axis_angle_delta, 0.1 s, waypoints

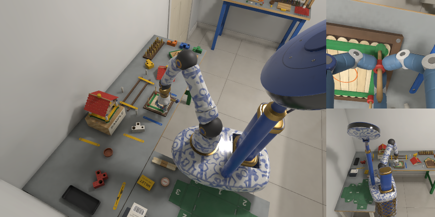R 338 -278 44, 1 1 -100, 56 83 1, 10, tips 0 -14 132, 10 5 132, -12 6 132. Base. Camera 212 563 1183, 9 -59 -80, -98 -19 3

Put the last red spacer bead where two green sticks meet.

position: 0.0 0.0 -1.9; rotation: 0.89 -0.31 0.33 0.1; gripper: 0.0; thumb: 0.0 0.2 -0.1; index: -0.4 -0.1 -0.2; middle: 0.3 -0.2 -0.2
base: 0.0 0.1 0.0
